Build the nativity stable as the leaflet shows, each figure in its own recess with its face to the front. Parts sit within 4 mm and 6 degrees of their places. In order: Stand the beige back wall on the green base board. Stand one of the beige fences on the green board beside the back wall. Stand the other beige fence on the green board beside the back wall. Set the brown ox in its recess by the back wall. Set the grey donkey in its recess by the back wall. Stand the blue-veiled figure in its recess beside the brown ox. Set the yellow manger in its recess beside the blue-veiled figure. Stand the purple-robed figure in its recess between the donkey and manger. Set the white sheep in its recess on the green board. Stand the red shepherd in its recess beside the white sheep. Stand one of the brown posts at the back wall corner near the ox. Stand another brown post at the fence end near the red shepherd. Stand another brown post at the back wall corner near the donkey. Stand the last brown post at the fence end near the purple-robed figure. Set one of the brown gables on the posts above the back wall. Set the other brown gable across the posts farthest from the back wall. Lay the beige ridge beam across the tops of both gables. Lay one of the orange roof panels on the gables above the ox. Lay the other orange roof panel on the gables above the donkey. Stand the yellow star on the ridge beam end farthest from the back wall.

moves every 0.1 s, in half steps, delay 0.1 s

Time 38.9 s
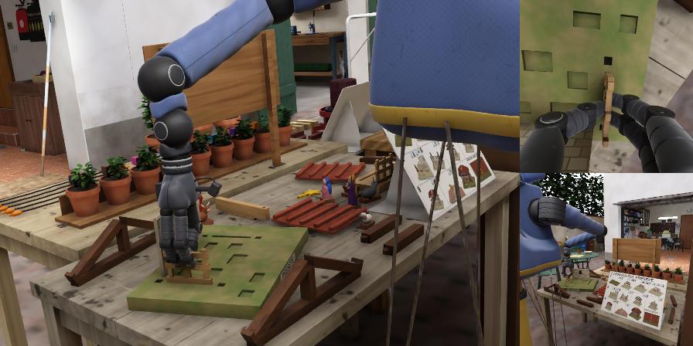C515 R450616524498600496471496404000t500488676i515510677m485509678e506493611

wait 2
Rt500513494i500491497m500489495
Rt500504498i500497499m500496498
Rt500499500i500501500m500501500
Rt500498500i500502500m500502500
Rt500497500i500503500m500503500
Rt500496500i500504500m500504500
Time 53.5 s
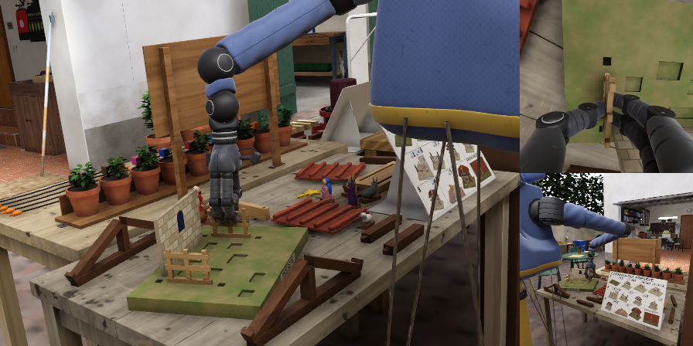C515 R469617584497600491471491405000t500489676i515511677m485510678e551491652

Rt500493498i500506499m500506499
Ri500508501m500508501
Rt500493498i500514504m500514504
Rt500490500i500514504m500514504
Rt500488502i500514503m500514503
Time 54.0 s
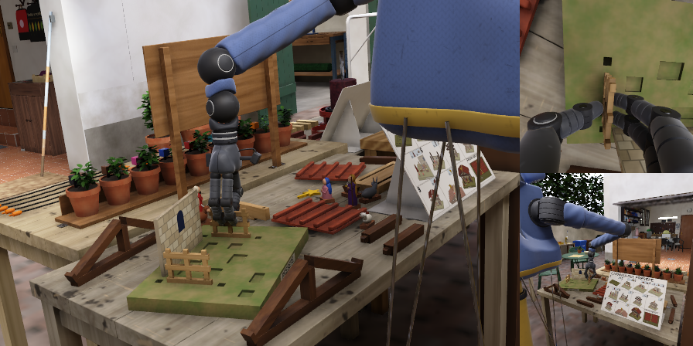C515 R469617584497600491471491405016t500482674i515521680m485521680e551492652

Rt500492502i500514502m500513502
Rt500496502i500513501m500513501
Ri500512501m500512501
Ri500512500m500511500
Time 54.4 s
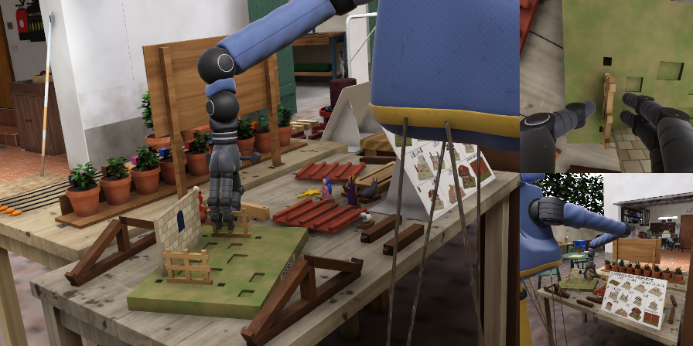C515 R469617584497600491471491405040t500472676i515536682m485535682e551492652

Ri500511500m500511500
Ri500511499m500510499
Ri500510499m500510499
R500494498i500510498m500510498
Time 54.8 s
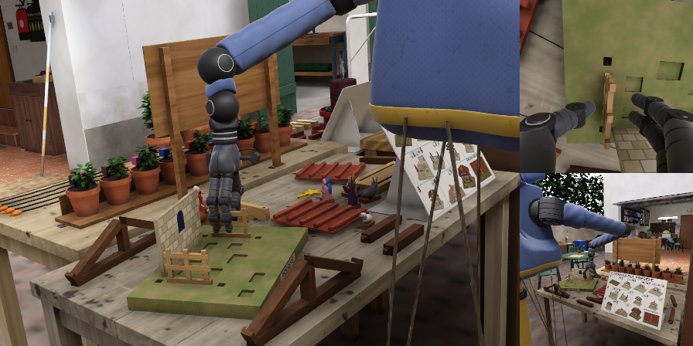C515 R469617584497600491471491405054t500472676i515549682m485548682e551491652

R500474498i500510498m500510498
R500446500i500510498m500510498
R494414506500504498500i500510498m500511498e505446512
R491394515500508498500e501432510
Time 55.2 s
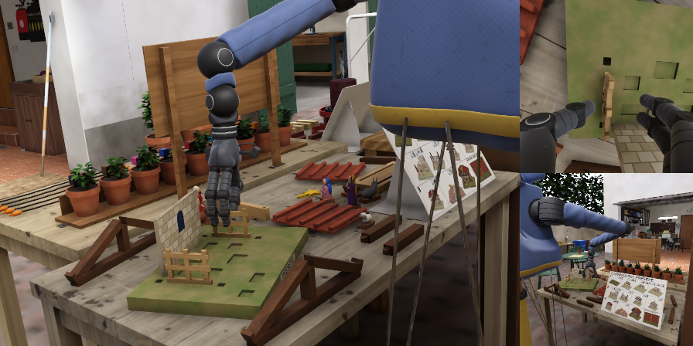C515 R469612584497600491471491405066t500472676i515561680m485560680e552489653

R484390531502514498500e503430510
R477402546502520496500e507432510
R470436566504526496500e496428502
R463470582504530496500e494448500
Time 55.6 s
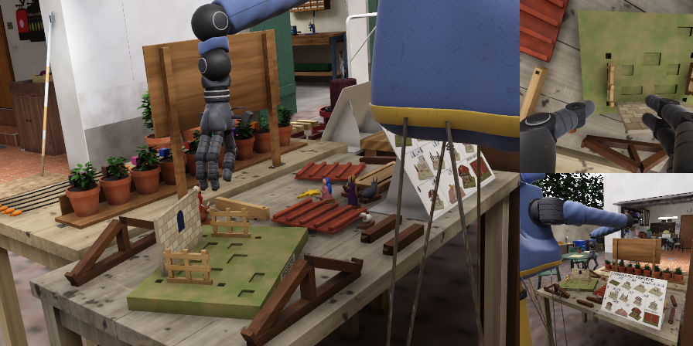C515 R466591591497600493462492408073t500472676i515568678m485568679e553474655

R454508597504534496500e490490497
R453536605506536496500
R452554603506536498500
R458568593506534498500
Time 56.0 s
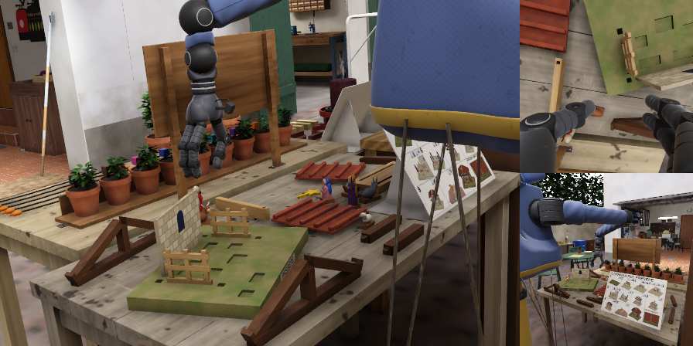C515 R457591611499600496441496420074t500472676i515568678m485568678e551469654

R467574574506528500500e477546483
R475570552506522502500
R486560531506514502500
R495550512504508502500
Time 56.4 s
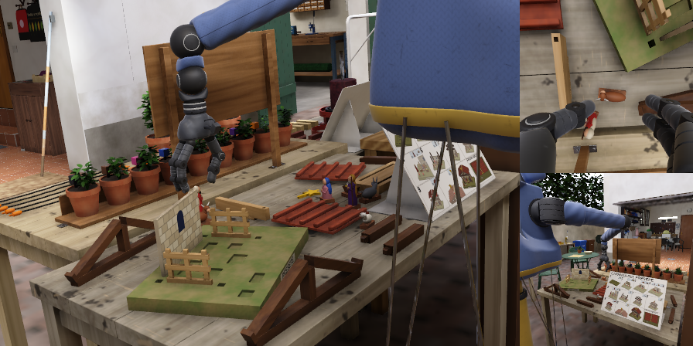C515 R449606628500600498425499434074t500472676i515568678m485568678e547478651

R498528502
hold
hold
hold
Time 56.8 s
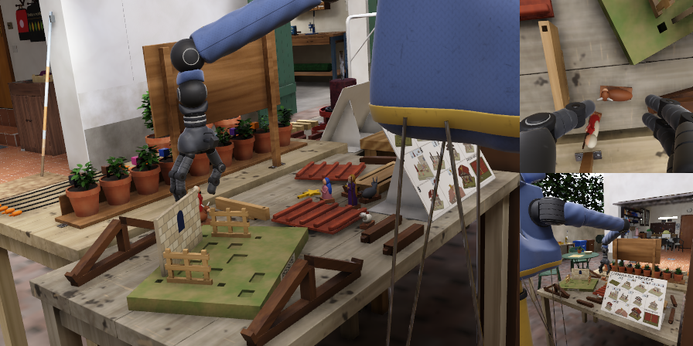C515 R449613630500600499423499437074t500472676i515568678m485568678e546482650

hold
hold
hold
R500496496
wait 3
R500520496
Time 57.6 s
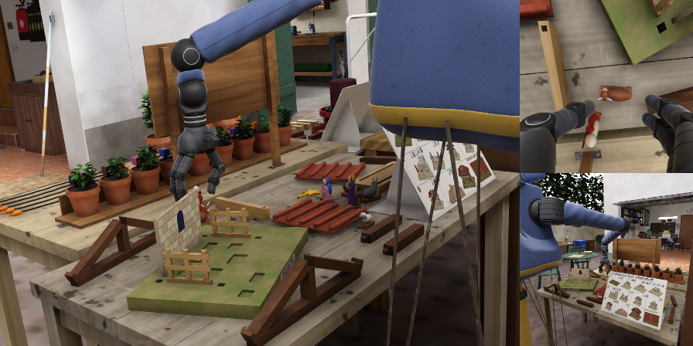C515 R449613629499600500423499437074t500472676i515568678m485568678e546482650

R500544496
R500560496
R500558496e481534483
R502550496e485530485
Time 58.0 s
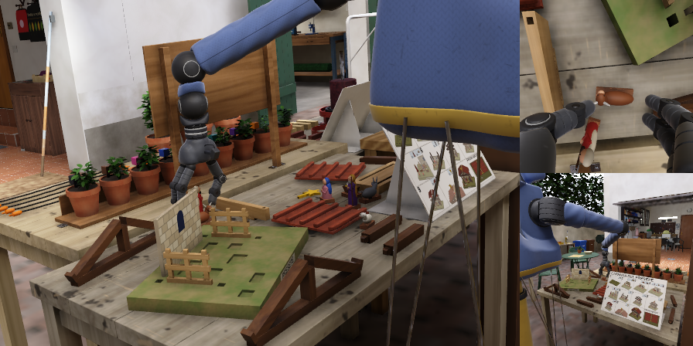C515 R448623629500600499423500437074t500472676i515568678m485568678e544488649

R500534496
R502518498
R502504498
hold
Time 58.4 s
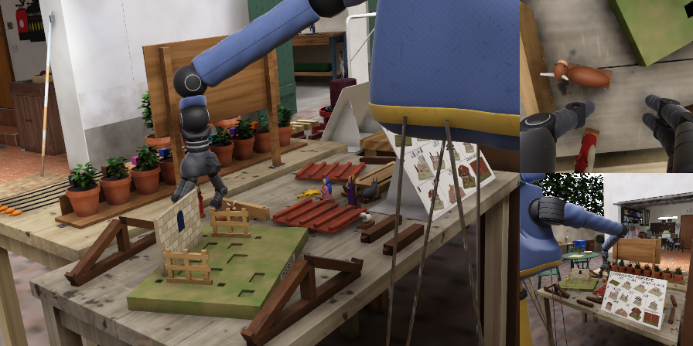C515 R448629629500600500423499437074t500472676i515568678m485568678e543492647

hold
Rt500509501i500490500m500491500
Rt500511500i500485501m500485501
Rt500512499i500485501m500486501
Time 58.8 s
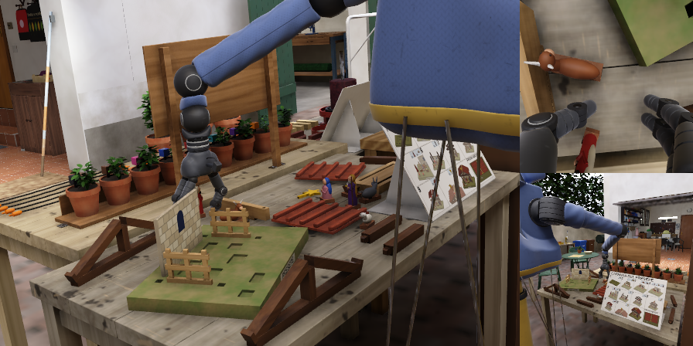C515 R448629629499600500423499437064t500476677i515563678m485563679e543492647

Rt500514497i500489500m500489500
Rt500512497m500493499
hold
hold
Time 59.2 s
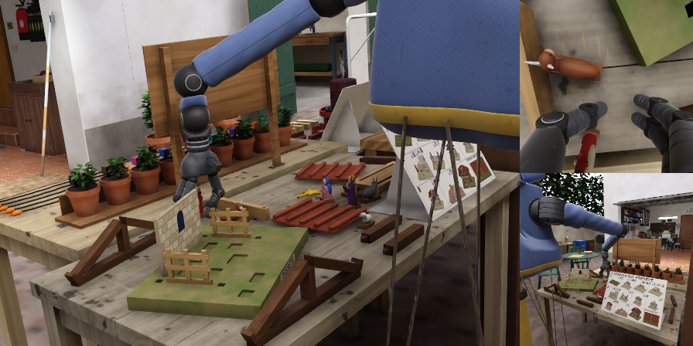C515 R448629629499600500423499437035t500492674i515550679m485550679e543492647

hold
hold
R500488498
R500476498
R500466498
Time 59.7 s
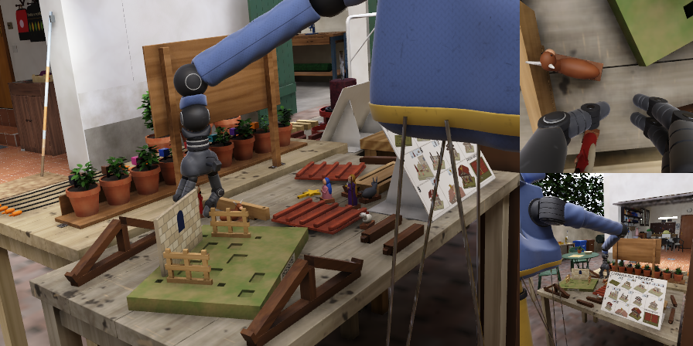C515 R448627629499600500423499437033t500494674i515549679m485549678e544491647

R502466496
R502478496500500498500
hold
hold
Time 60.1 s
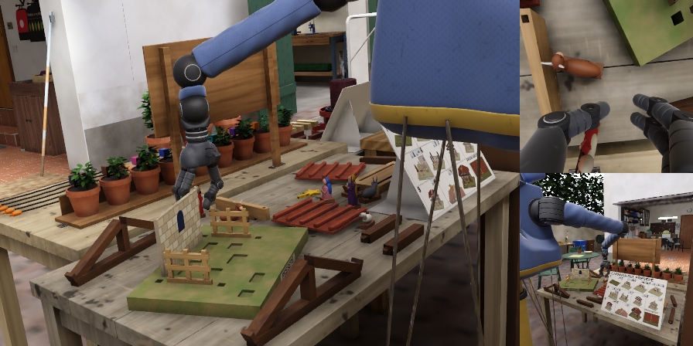C515 R449623629500600500423500437033t500494674i515549679m485549678e544489648

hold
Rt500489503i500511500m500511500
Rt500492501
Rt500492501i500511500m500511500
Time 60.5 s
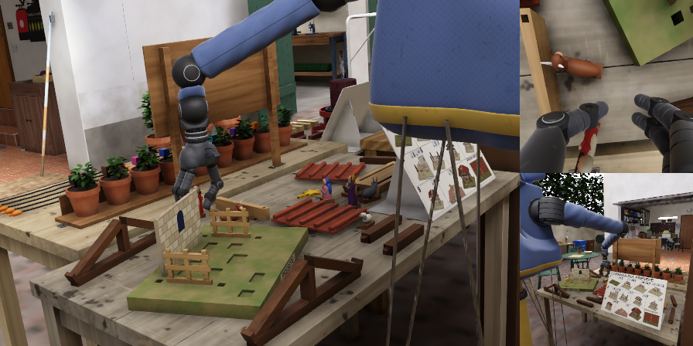C515 R448623629500600500423500437043t500489675i515555679m485554678e544489648

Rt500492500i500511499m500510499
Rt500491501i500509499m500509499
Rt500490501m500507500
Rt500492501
